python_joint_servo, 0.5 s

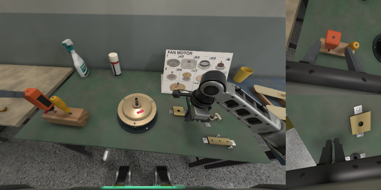R joints 32 46 -39 129 61 -114 157, 327 -204 100, 0 0 -100, 99 -13 0, 8. L joints 91 119 -82 128 -87 59 3, 337 452 255, 62 -7 -78, -11 -99 0, 58. Torso joints 385. Base. Head 0 49. Camera 118 0 496, 66 0 -75, 0 -100 0
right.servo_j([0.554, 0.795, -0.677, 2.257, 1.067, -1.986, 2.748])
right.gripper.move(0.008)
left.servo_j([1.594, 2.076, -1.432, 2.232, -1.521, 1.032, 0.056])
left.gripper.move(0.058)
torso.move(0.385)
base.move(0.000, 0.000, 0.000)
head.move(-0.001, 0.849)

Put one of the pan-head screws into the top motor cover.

right.servo_j([1.051, 0.569, -1.134, 1.909, 1.197, -1.826, 2.542])
right.gripper.move(0.000)
left.servo_j([1.594, 2.077, -1.435, 2.232, -1.522, 1.028, 0.055])
torso.move(0.386)
head.move(-0.001, 0.846)
